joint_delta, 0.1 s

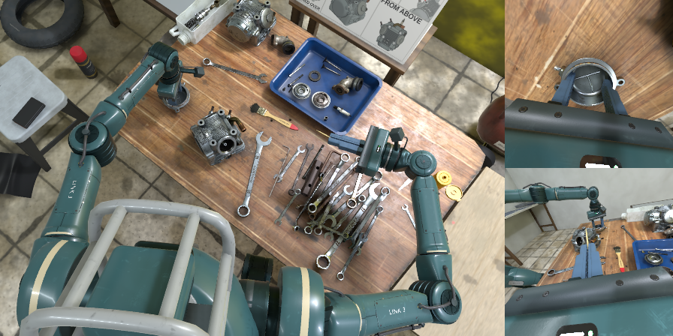R joints 22 67 -22 90 149 -67 95, 468 -286 209, 25 96 -14, 97 -26 1, 1. L joints 78 9 -90 31 84 -80 109, 633 171 21, 0 2 -100, -100 5 0, 46. Torso joints 254. Base. Camera 76 -118 1098, 31 2 -95, 12 -99 2

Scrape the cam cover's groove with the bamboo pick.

R564466455499443500535499 L544522462549545479524503 B500500500
